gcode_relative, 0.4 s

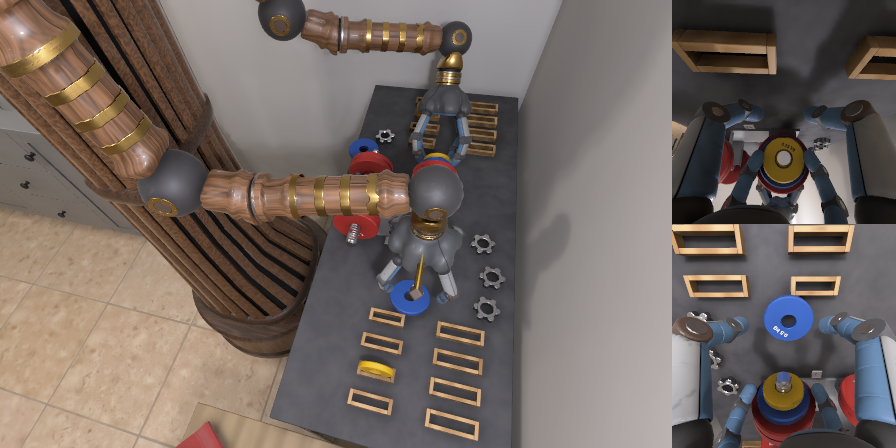R 598 -175 882, 0 5 -100, -70 71 4, 135, tips 0 -77 179, 77 0 179, 0 78 179, -78 0 179. L 598 171 858, 3 -64 -77, 68 57 -45, 87, tips 0 52 179, 52 0 179, 3 -54 179, -54 2 179. Base. Camera 583 -547 1621, -21 50 -84, 96 26 -9

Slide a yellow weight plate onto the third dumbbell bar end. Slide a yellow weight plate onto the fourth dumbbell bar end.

T1 G91 G1 X0.0 Y0.0 Z0.0 A0.0 B0.0 C0.0 S135.7
T2 G91 G1 X0.3 Y-4.1 Z0.0 A0.0 B0.0 C0.0 S71.5
T2 M100 (thumb) 0.0 2.6 -0.8
T2 M100 (index) 2.3 0.0 -0.3
T2 M100 (middle) -1.8 -0.3 -0.6
T2 M100 (ring) -0.6 -2.3 -0.6
